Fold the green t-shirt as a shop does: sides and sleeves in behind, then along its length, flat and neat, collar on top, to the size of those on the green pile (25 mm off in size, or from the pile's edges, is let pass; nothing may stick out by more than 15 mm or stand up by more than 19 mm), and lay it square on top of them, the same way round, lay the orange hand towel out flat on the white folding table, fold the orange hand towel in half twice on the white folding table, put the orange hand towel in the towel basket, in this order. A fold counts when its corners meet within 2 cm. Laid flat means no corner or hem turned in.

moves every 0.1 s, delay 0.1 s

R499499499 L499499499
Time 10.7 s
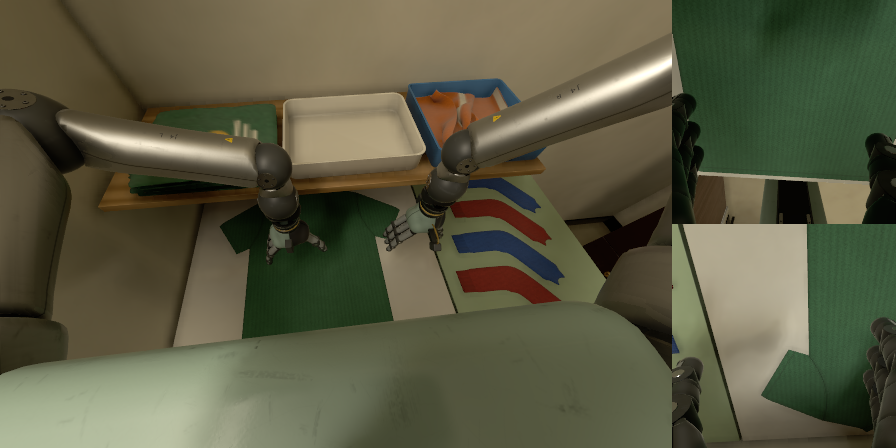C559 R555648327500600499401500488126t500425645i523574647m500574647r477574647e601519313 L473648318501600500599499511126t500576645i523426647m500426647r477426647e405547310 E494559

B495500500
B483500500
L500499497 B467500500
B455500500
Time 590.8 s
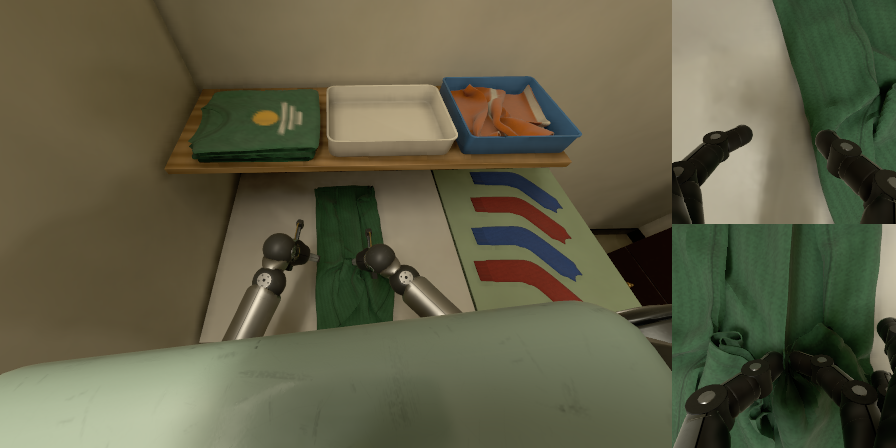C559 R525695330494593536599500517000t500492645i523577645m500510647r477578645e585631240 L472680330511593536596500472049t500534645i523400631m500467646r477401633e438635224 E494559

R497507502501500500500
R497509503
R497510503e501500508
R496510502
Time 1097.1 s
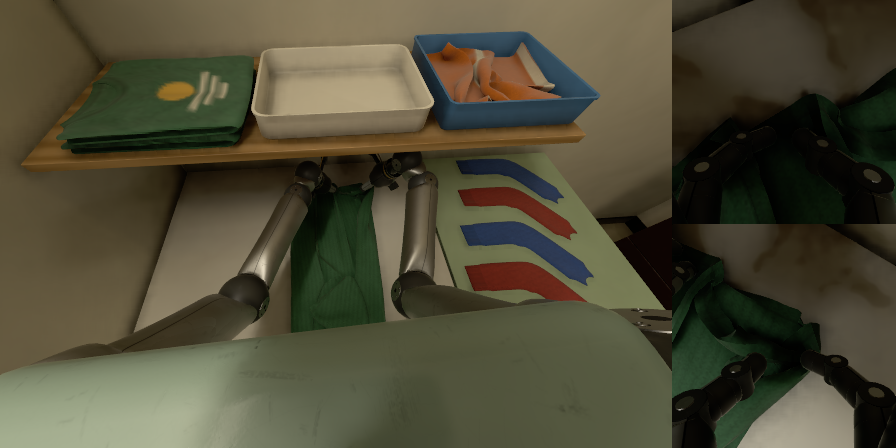C559 R529660389469586540574495567026t500477645i523602630m500521647r477601630e542626281 L488671394513584552593507465011t500515645i523398629m500486647r477398630e453621278 E494559

R498502501500485501500e497488520 Lt500502500
R498502501500486501500
R499502501500487501500
R499502500500487501500
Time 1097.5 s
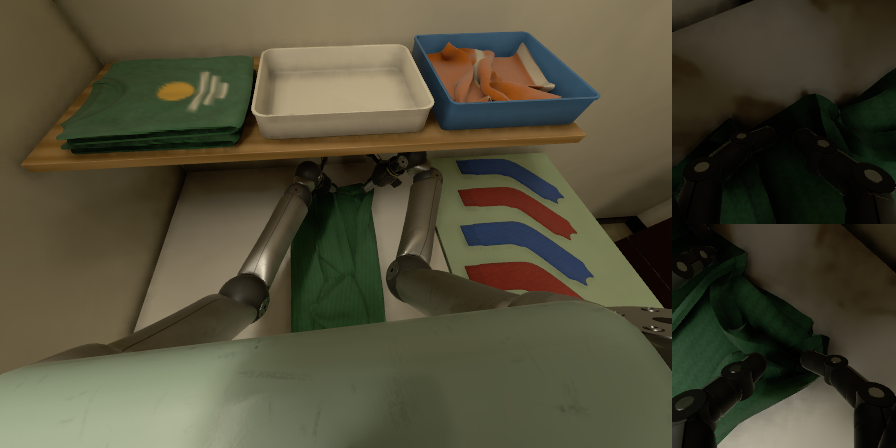C559 R528662390459586532556496583026t500477645i523602630m500521647r477601630e538620290 L488671394513584552593507465011t500516645i523398629m500486647r477398630e452621277 E494559

R499501500500488501500 Lt500502501
R499501501500488501500
R499502501500489501500
R500502500500490501500
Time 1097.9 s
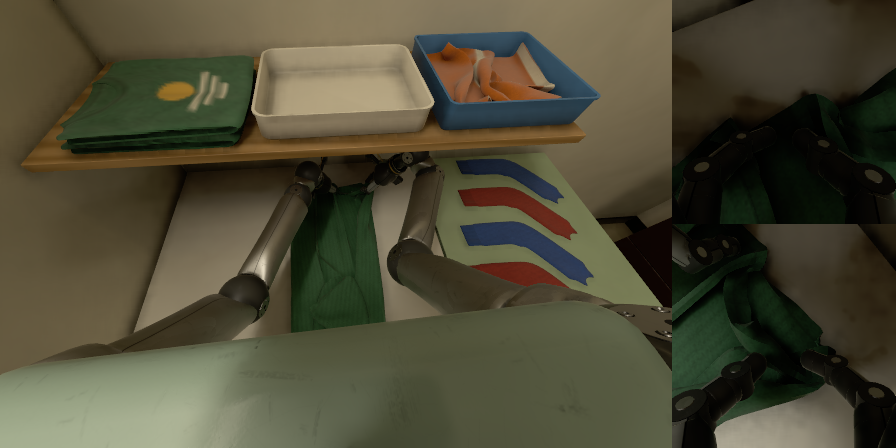C559 R527663391453585525542496591026t500477645i523602630m500521647r477601630e539616295 L488671394513584552593507465012t500516645i523398629m500486647r477398630e453621277 E494559

R500500499500494500500
R499499499
hold
hold
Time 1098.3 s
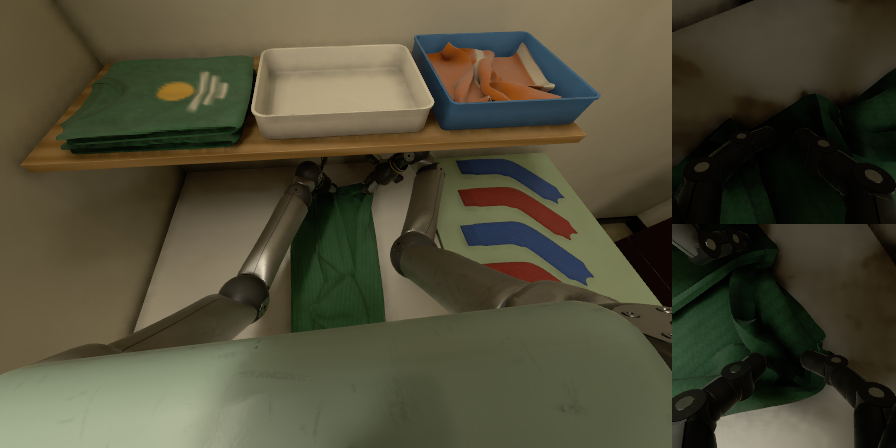C559 R527664391452585521535497594026t500477645i523602630m500521647r477601630e541614299 L488671394513584552593507465012t500516645i523398629m500486647r477398630e453621277 E494559

R502501500
R503503501
R503505501
R503505500
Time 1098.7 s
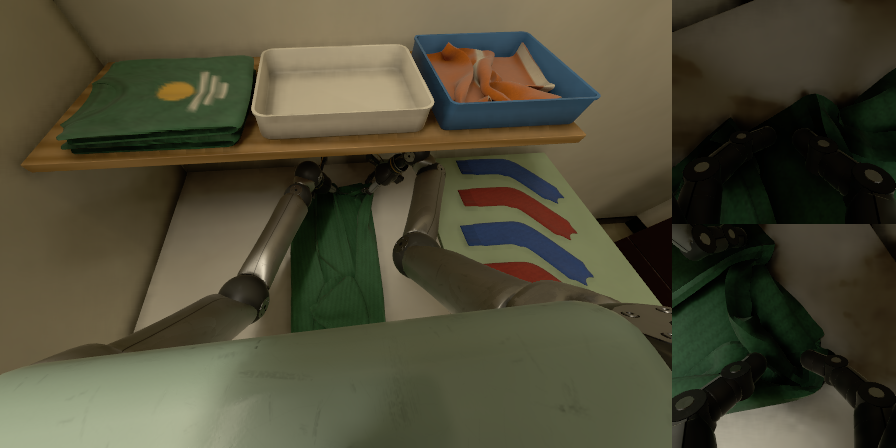C559 R528665391452585521535497594026t500477645i523602630m500521647r477601630e542614299 L488671394513584552593507465012t500516645i523398629m500486647r477398630e452621277 E494559

R502506500 Lt500501501
R501506500
R500506499
R500506498
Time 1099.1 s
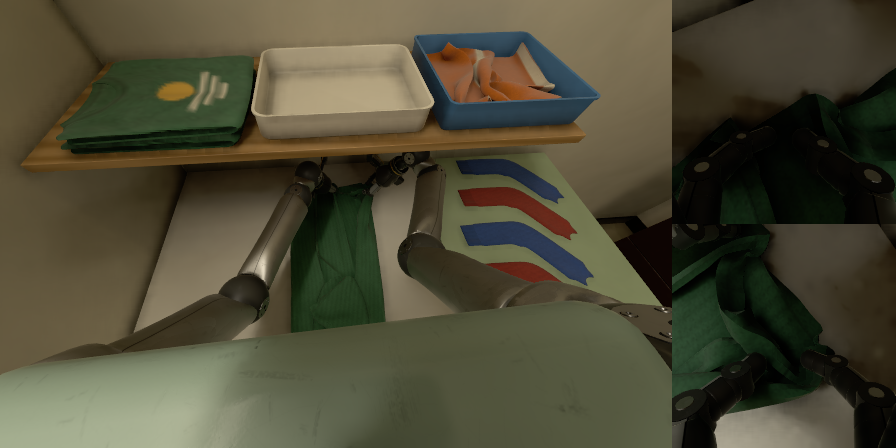C559 R529668392452585521535497594026t500477645i523602630m500521647r477601630e545615299 L488671394513584552593507465011t500516645i523398629m500486647r477398630e452621277 E494559

R500505499
R500504499
R500502499 Lt500502501
hold
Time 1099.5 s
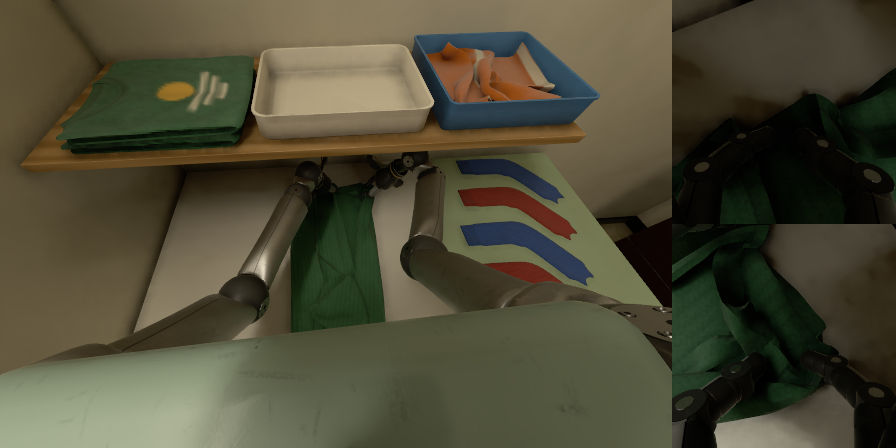C559 R529671391452585521535497594026t500477645i523602630m500521647r477601630e547616298 L488671394513584552593507465011t500515645i523398629m500486647r477398630e452621277 E494559

hold
R499499499t500501500m500499500
R499499498t500504500m500495500
R499499497t500505500
R499499497501500500500m500495500
Rt500505500m500495500
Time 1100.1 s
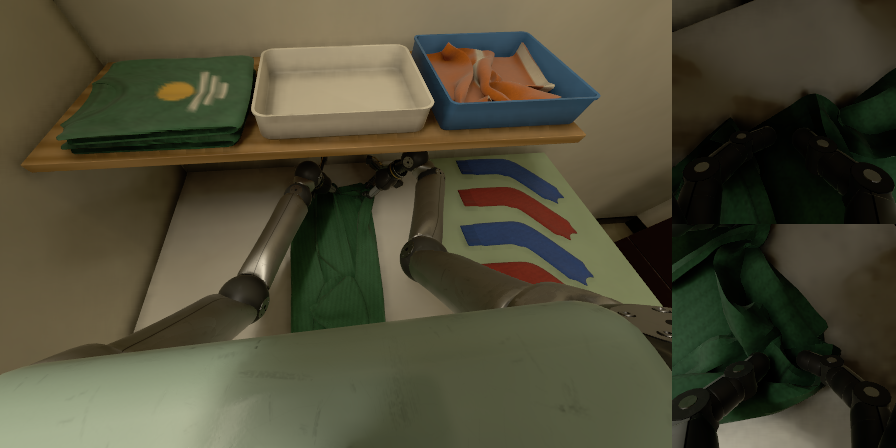C559 R529671391452585522535496594019t500480645i523602630m500517647r477601630e546616297 L488671394513584552593507465011t500516645i523398629m500486647r477398630e452621277 E494559

R499499498501500500500t500504500m500495500
R499499498t500504500m500495500
R499499497501500499500t500504500m500495500
Rt500504500m500495500
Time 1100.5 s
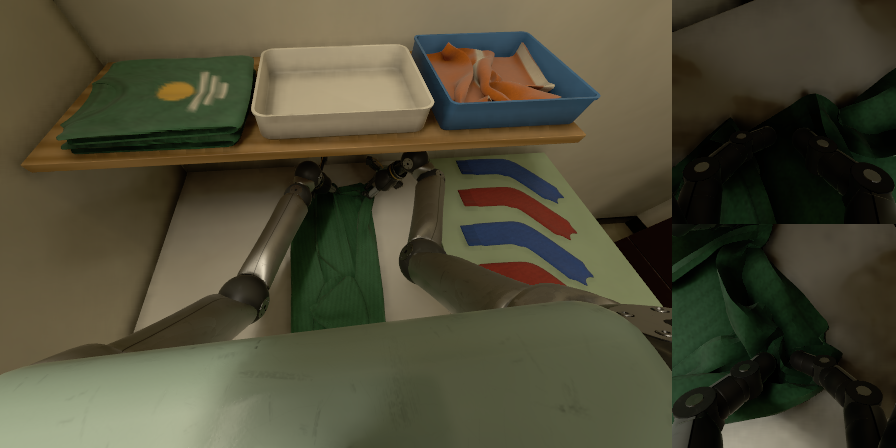C559 R529671391452585523535495593009t500485645i523602630m500512647r477601630e546617296 L488671394513584552593507465011t500516645i523398629m500486647r477398630e452621277 E494559

R499499498501500500500t500504500m500495500 Lt500502500
Rt500504500m500494500
Rt500504500m500494500
Rt500505500m500494499
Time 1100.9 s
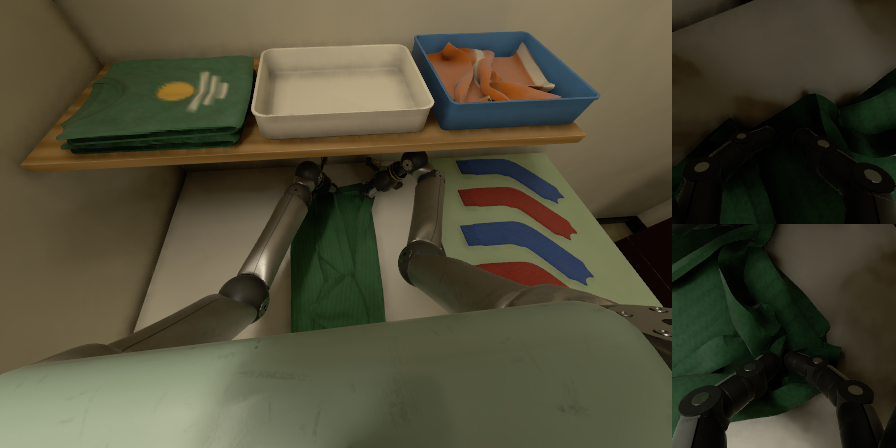C559 R529671390452585524535494593001t500488645i523602630m500507648r477601630e545618295 L488671394513584552593507465012t500516645i523398629m500486647r477398630e452621277 E494559

Rm500493499
Rt500506499m500496498
Rt500514494i500499501m500478489r500499500
Rt500526485i500496503m500461473r500497502
Rt500534477i500493506m500451458r500494505 Lt500502501
Ri500493505r500494504
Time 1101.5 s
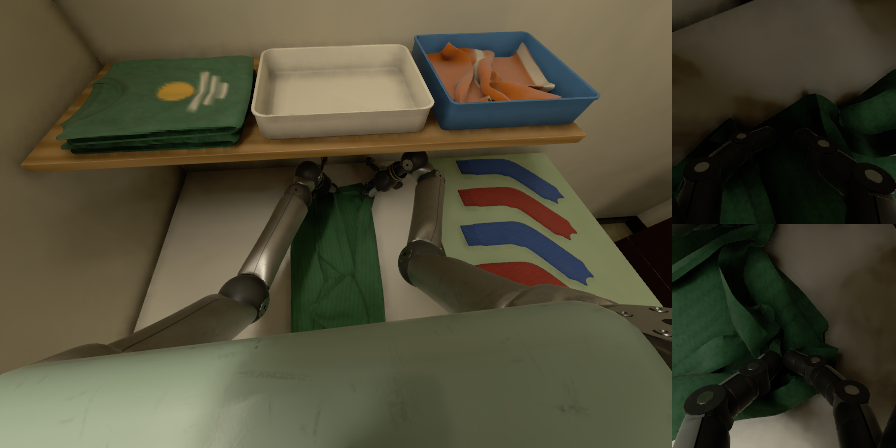C559 R529671390452585524535494593000t500490646i523600632m500507648r477597634e545618295 L488671394513584552593507465012t500516645i523398629m500486647r477398630e452621277 E494559

Ri500494505r500496503
Ri500494505r500497502
Ri500493504r500499501
Ri500495504
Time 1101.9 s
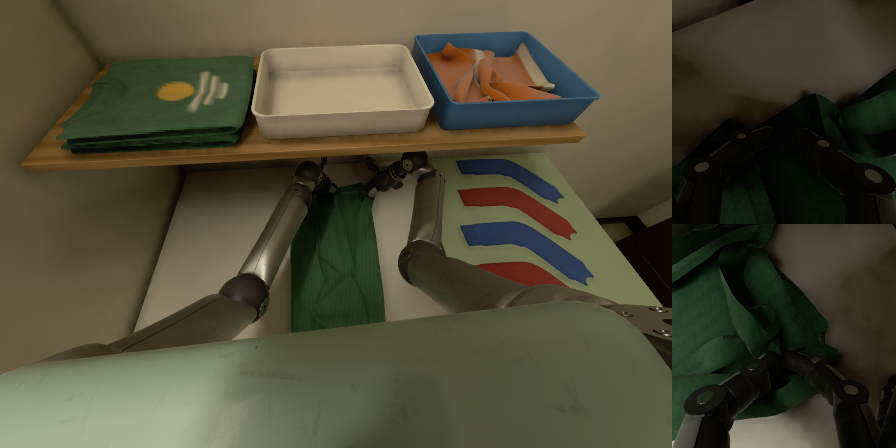C559 R529671390452585524535494593000t500490646i523594637m500507648r477589640e545618295 L488671394513584552593507465012t500516645i523398629m500486647r477398630e452621277 E494559

Ri500495503
Ri500494503
Ri500496502
Ri500496502 Lt500501501
Ri500496502
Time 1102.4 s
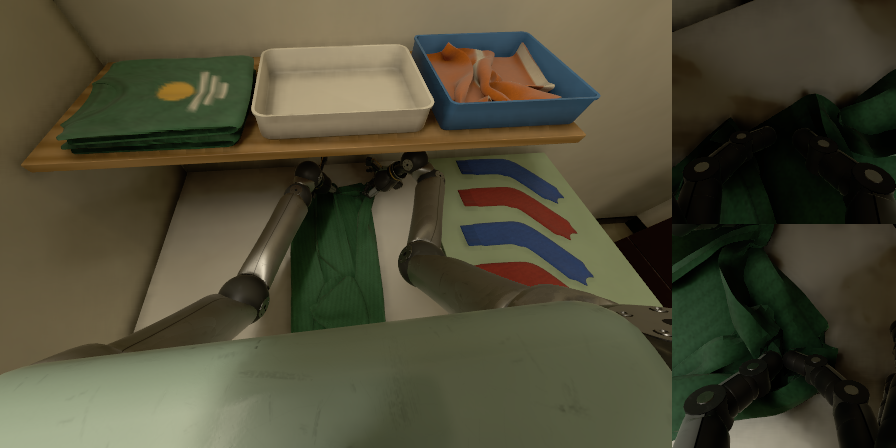C559 R529671390452585524535494593000t500490646i523584642m500507648r477589640e545618295 L488671394513584552593507465012t500516645i523398629m500486647r477398630e452621277 E494559

R500494499500503499500
R501487500501506499500i500496502
R501486501501507499500i500497501
R502489501501508500500 Lt500502501
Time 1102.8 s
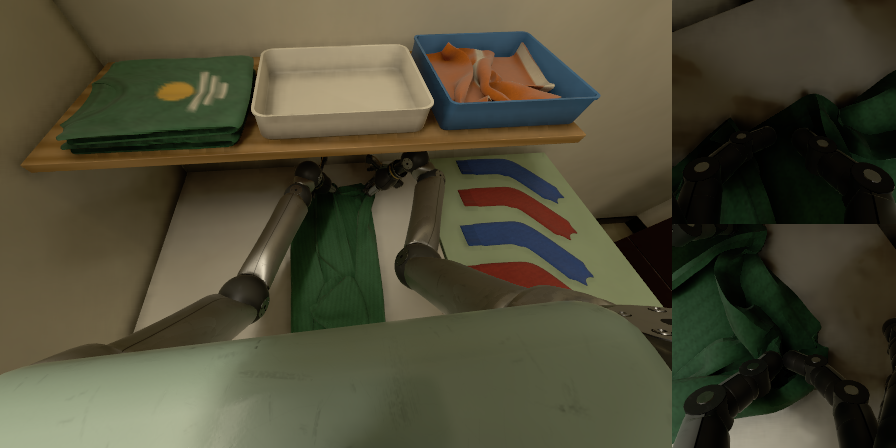C559 R529667391455585528542493591000t500490646i523580645m500507648r477589640e543618294 L488671394513584552593507465011t500516645i523398629m500486647r477398630e453621277 E494559

R502491501500509500500i500498501r500499500
R502492501500509499500
R503493501500510499500
R503494501501510499500r500496502
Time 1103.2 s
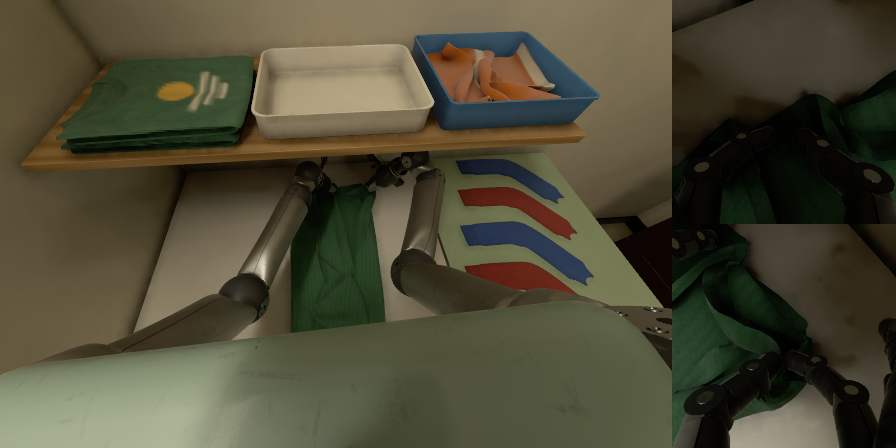C559 R530664392460585534554492584000t500490646i523578645m500507648r477588640e541621290 L488671394513584552593507465011t500516645i523398629m500486647r477398630e453621277 E494559

R504495501501510499500r500494503
R504496500500509499500r500494503
R504497500500508499500r500495503
R503498500500507500500r500495502
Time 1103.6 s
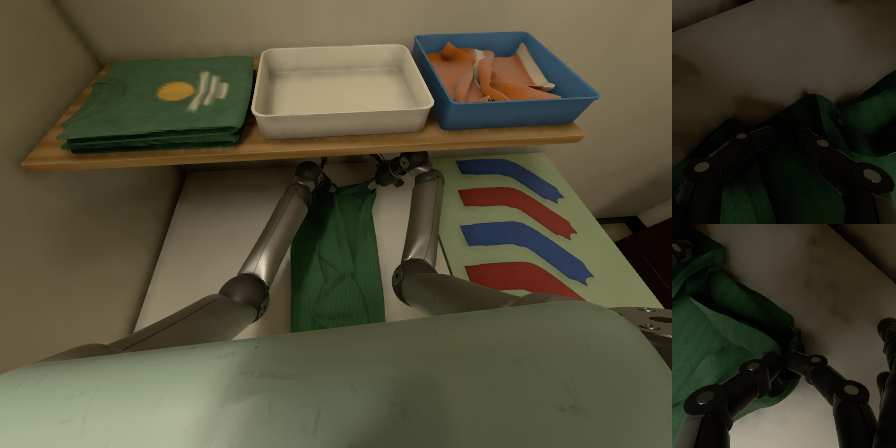C559 R532662392466586539564491576000t500490646i523578645m500507648r477582643e542623286 L488671394513584552593507465012t500516645i523398629m500486647r477398630e453621278 E494559

R502499499501505500500
Rr500498501
Rr500499500 Lt500502500
hold
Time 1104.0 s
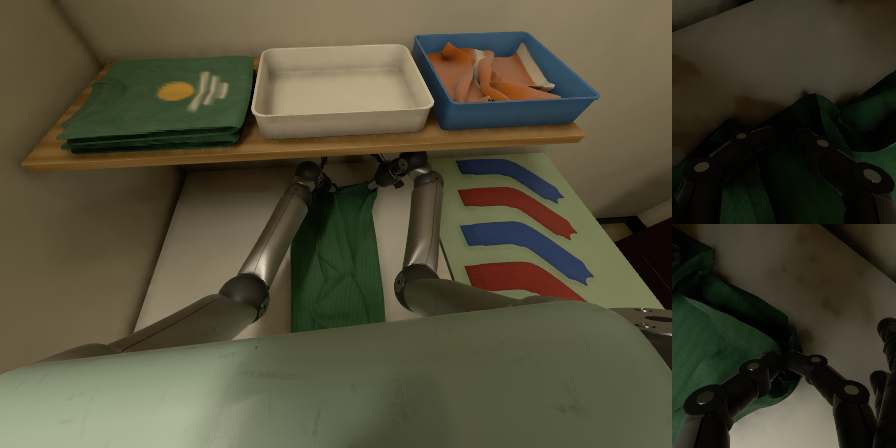C559 R533662392468585541568491573000t500490646i523578645m500507648r477577645e543624284 L488671394513584552593507465012t500516645i523398629m500486647r477398630e453621277 E494559

hold
hold
hold
hold
hold
hold
hold
hold
hold
hold
Lt500501501
hold
hold
hold
hold
Lt500502501
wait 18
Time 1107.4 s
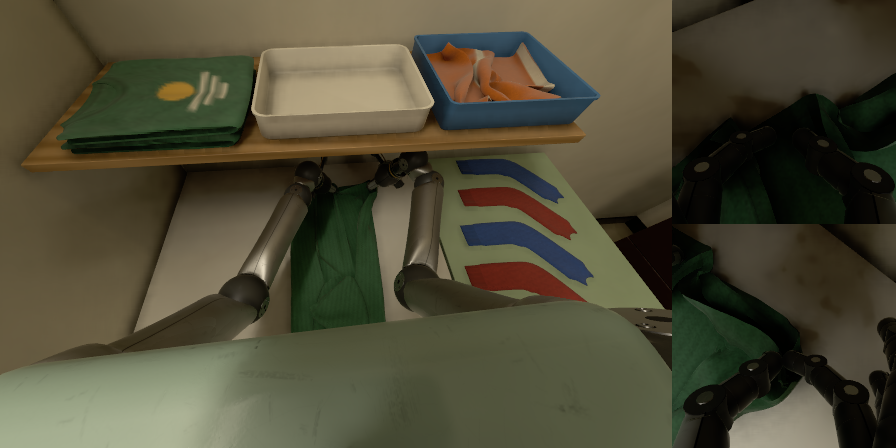C559 R533662393467585541568491573000t500490646i523578645m500506648r477577645e543624284 L488671394513584552593507465012t500516645i523398629m500486647r477398630e452621278 E494559

hold
hold
hold
L500501499
hold
hold
hold
Lt500502500
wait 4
R501498500499502500500
R504498501499504500500
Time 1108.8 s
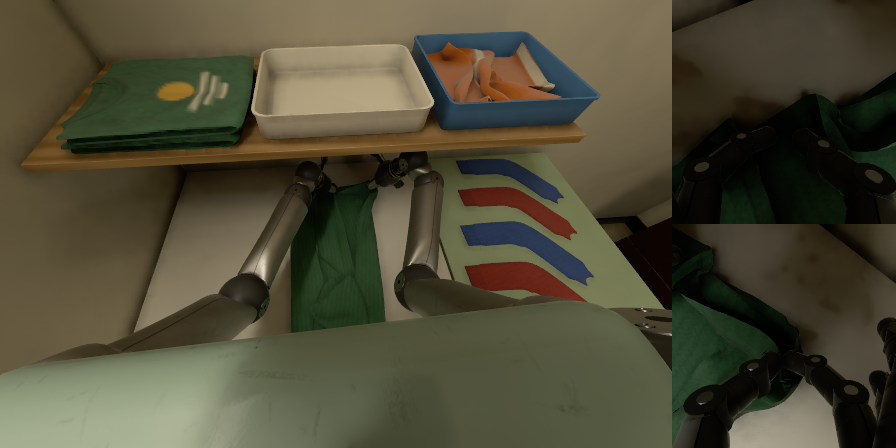C559 R533662393468585541568491573000t500490646i523578645m500506648r477577645e543624284 L488671394513584552593507465012t500516644i523398629m500486647r477398630e453621277 E494559

R506498502500505500500 Lt500502501
R507498502500505500500
R507498501500506500500
R507499501500506500500
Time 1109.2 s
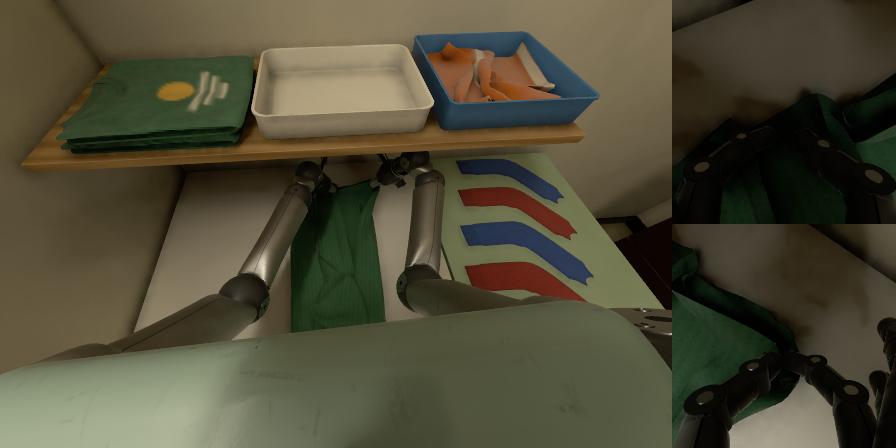C559 R536662394471586543574492567000t500490646i523578645m500506648r477577645e545625284 L488671394513584552593507465012t500516644i523398629m500486647r477398630e452621277 E494559

R508500501500506500500
R509500502500506499500 Lt500502502
R510501502500506499500
R510502502499506500500
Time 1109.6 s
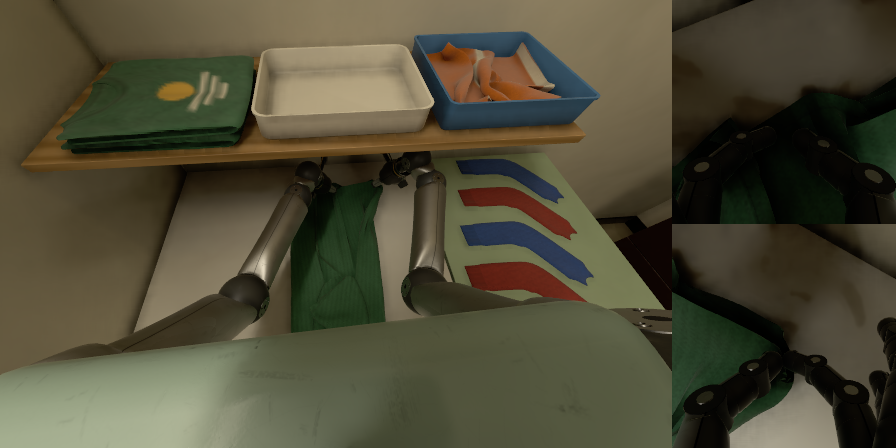C559 R540662395476586545580491560000t500490646i523578645m500506648r477577645e548626283 L488671394513584552593507465011t500516645i523398629m500486647r477398630e452621278 E494559

R508503501499505500500
R507503501500504499500 Lt500502501
R504502500
R501500499500501500500
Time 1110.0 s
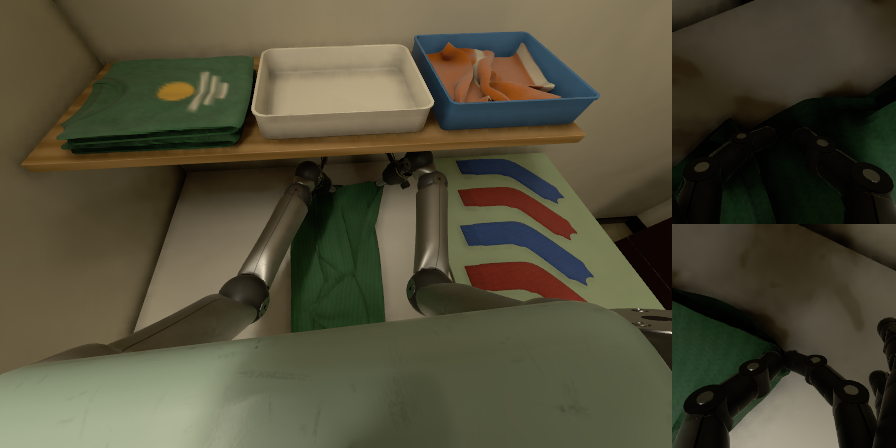C559 R543664396479586546583491555000t500490646i523578645m500506648r477577645e550626283 L488671394513584552593507465011t500515645i523398629m500486647r477398630e452621278 E494559

hold
Lt500502500
hold
hold
hold
hold
Lt500503501
hold
hold
hold
hold
hold
hold
hold
hold
hold
hold
hold
hold
hold
hold
hold
hold
Lt500502501
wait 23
R501499500
R503500501500501500500
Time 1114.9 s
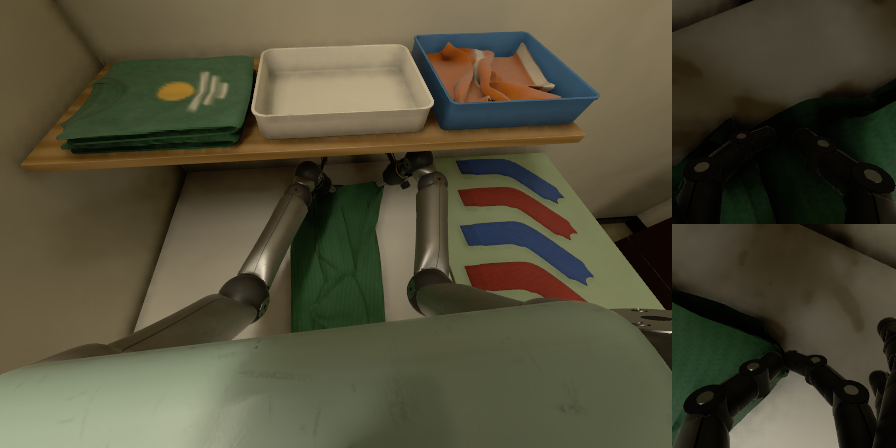C559 R543664396479586546583492555000t500490645i523578645m500506648r477577645e551626282 L488671394513584552593507465011t500516645i523398629m500486647r477398630e452621278 E494559

R504501501
R504501501500501500500
R504501502500502500500
R504501502
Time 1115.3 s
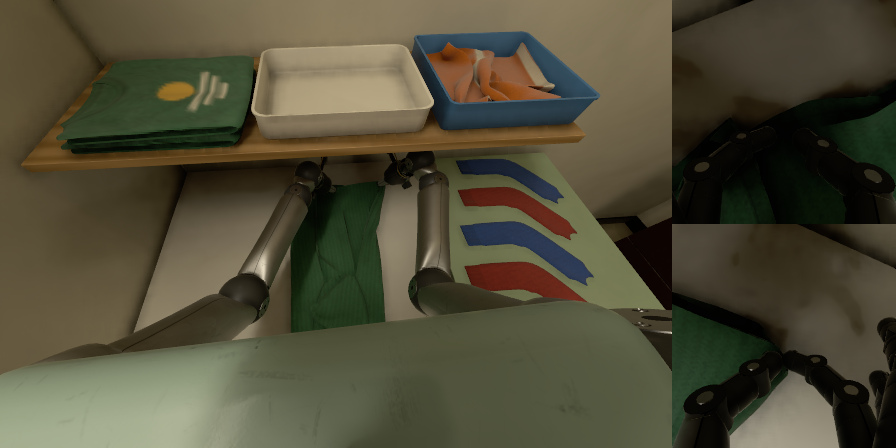C559 R545665397480587546584492553000t500490645i523578645m500506648r477577645e552626283 L488671394513584552593507465011t500516645i523398629m500486647r477398630e452621278 E494559

R504500501501501499500
R503500501
hold
hold
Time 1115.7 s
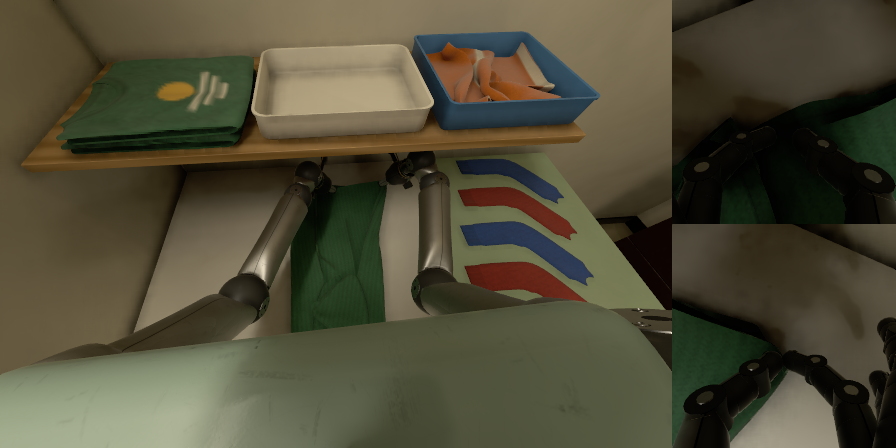C559 R547665397481586547585491552000t500490645i523578645m500506648r477577645e553626283 L488671394513584552593507465012t500516645i523398629m500486647r477398630e452621278 E494559

hold
hold
R500499499
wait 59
R496494499
R491489500500501501500
R487487500
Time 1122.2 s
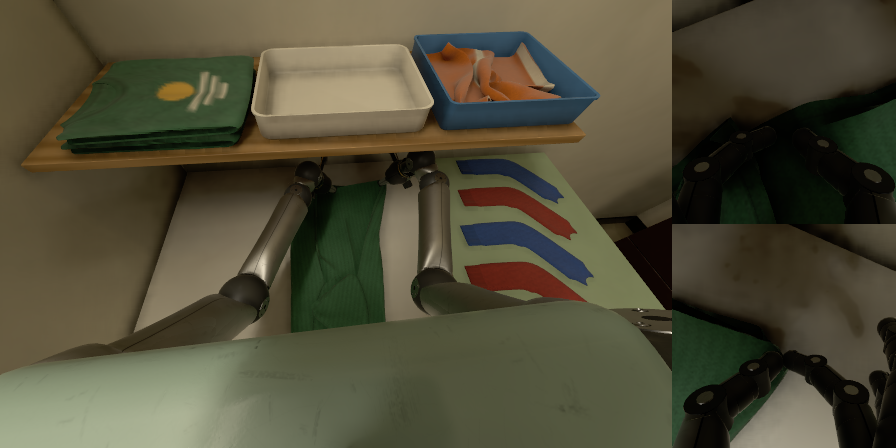C559 R546664397481586547585491552000t500490645i523578645m500506648r477577645e553626283 L487671394513584552593507465011t500516645i523398629m500486647r477398630e452621278 E494559

R487488500
R486488501
R484487501
R482487501
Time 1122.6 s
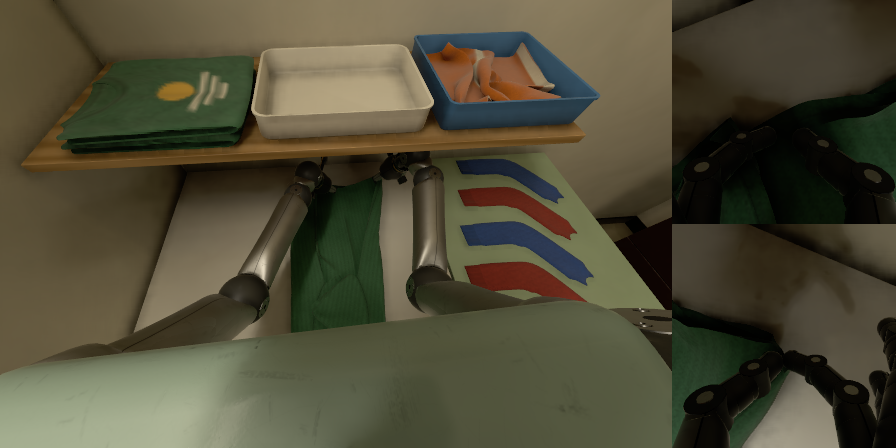C559 R540659398480586547585492551000t500490645i523578645m500506648r477577645e550626284 L488671394513584552593507465011t500516645i523398629m500486647r477398630e452621278 E494559

R482488502
R482490502
R481492502
R482493502
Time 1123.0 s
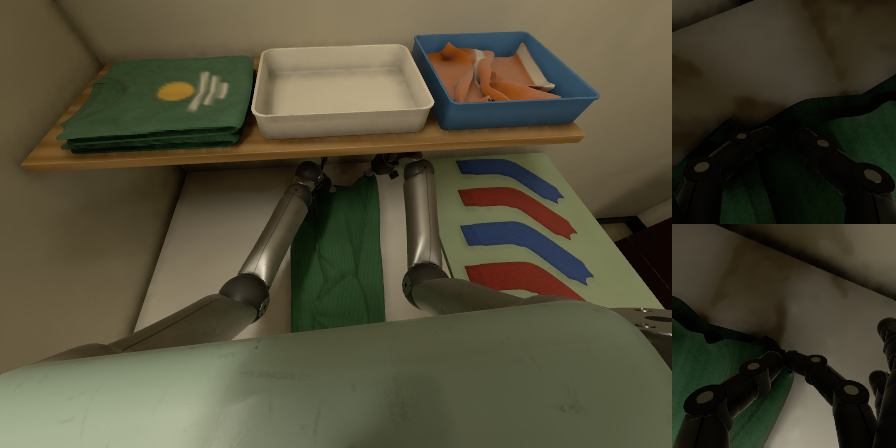C559 R532655399480586547585492551000t500490645i523578645m500506648r477577645e548625285 L488671394513584552593507465011t500516645i523398629m500486647r477398630e453621278 E494559

R483495502
R484496501
R486497500
R492498500
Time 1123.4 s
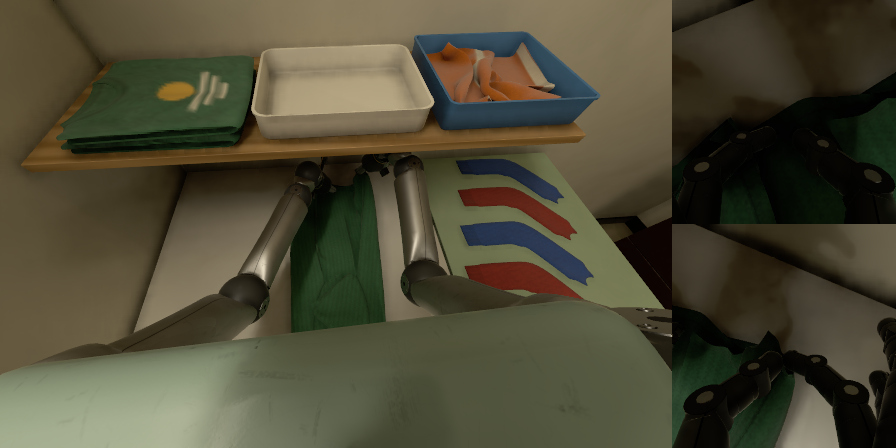C559 R524653400480586547585492551000t500490645i523578645m500506648r477577645e547623287 L488671394513584552593507465012t500516645i523398629m500486647r477398630e453621278 E494559

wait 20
Lt500501500
hold
hold
hold
Lt500502501
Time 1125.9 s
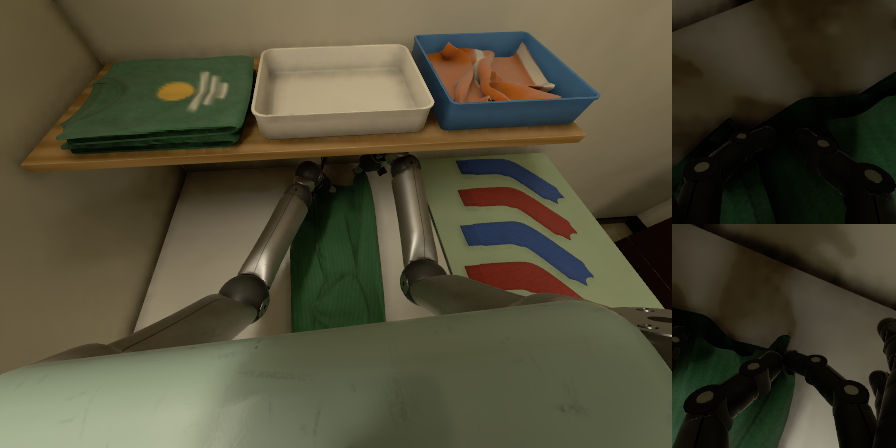C559 R524653400480586547585492551000t500490645i523578645m500506648r477577645e547623287 L488671394513584552593507465011t500515645i523398629m500486647r477398630e453621278 E494559

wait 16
Lt500501501
hold
hold
hold
hold
hold
Lt500502501
R499499499 L499500499
R494499500 L499493498
R489499500e503497506 L497485497
R487499500 L495480496
R486500500500499500500 L492481495500499500500t500499499
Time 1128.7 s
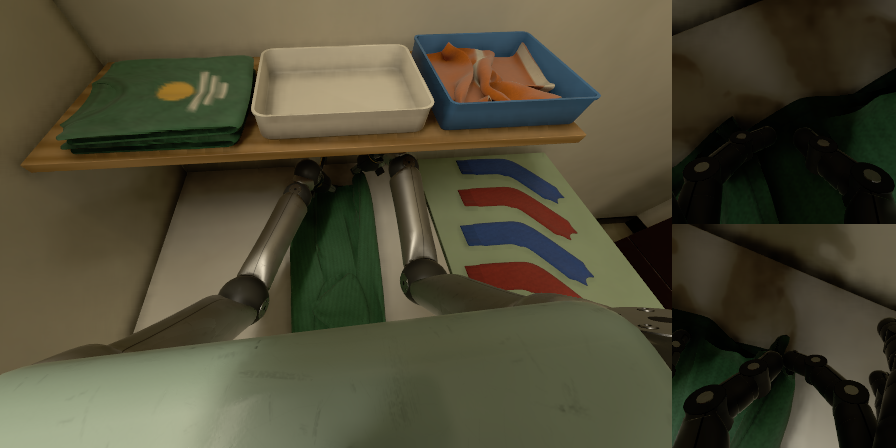C559 R521653400480586547585492551000t500490645i523578645m500506648r477577645e547623288 L487668394513585552593507465013t500517646i523398629m500486647r477398630e452621277 E494559

R485501500 L486483494
R484502501 L480484494
R483503501 L476487494
R483504500 L474489494
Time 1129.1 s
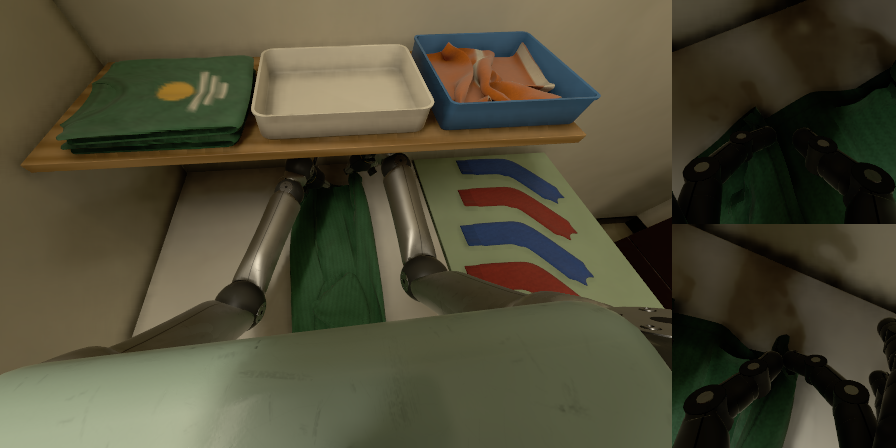C559 R514654401480586546585492552000t500490645i523578645m500506648r477577645e547622289 L480660391513585552594507465012t500516645i523398629m500486647r477398630e450624273 E494559

R485505500 L474491493
R486506500 L476492493
R487507500 L477494494
R489507499 L479496494
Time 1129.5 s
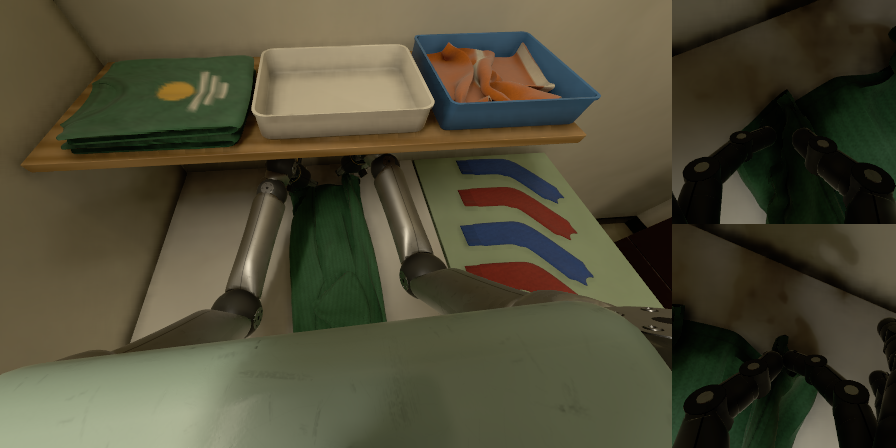C559 R508656401480586546585492552000t500490645i523578645m500506648r477577645e546621290 L470657389513584552594507465011t500516645i523398629m500486647r477398630e449625271 E494559

R490508499 L480497495
R491508499 L482497495
L489498496
R499500499
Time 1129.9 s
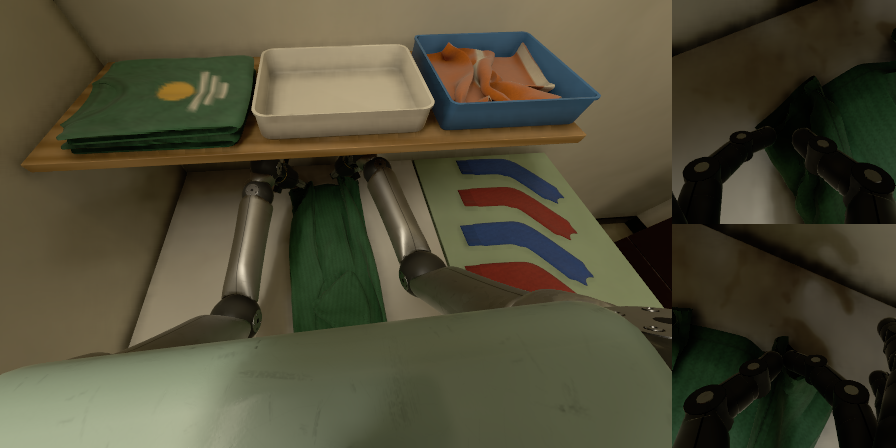C559 R504661402480586546585492552000t500490645i523578645m500506648r477577645e546621291 L461656387513585552594507465011t500516645i523398629m500486647r477398630e449627268 E494559

R500499499
hold
R499500499
R497502499
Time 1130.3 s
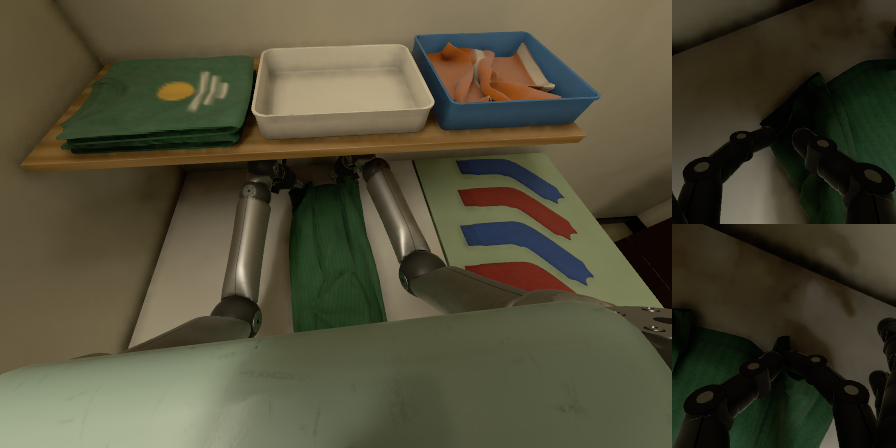C559 R503661402480586546585492552000t500490645i523578645m500506648r477577645e546621291 L461656387513585552594507465011t500516645i523398629m500486647r477398630e448627268 E494559

R495505499500501499500
R494508498
R494509498
R494510498
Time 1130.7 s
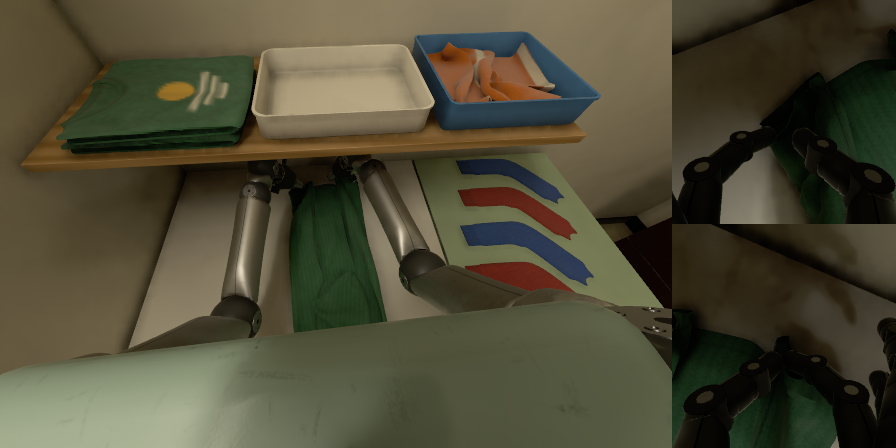C559 R501664401481587546585491552000t500490645i523578645m500506648r477577645e546621291 L461656387513585552594507465011t500516645i523398629m500486647r477398630e449627268 E494559

R494510498
R494509499501500500500
R495507499
R498504499
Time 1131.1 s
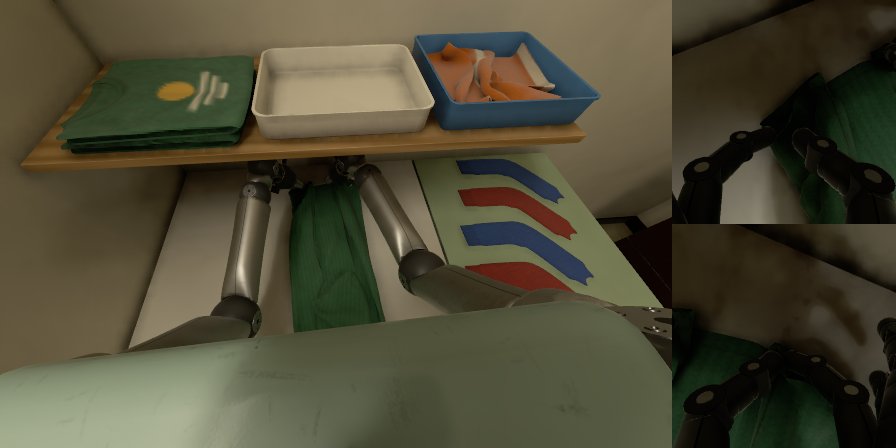C559 R499668401481586547585491552000t500490645i523578645m500506648r477577645e546620291 L461656387513585552594507465011t500516645i523398629m500486647r477398630e449627268 E494559

hold
hold
hold
R503497496
R506496494
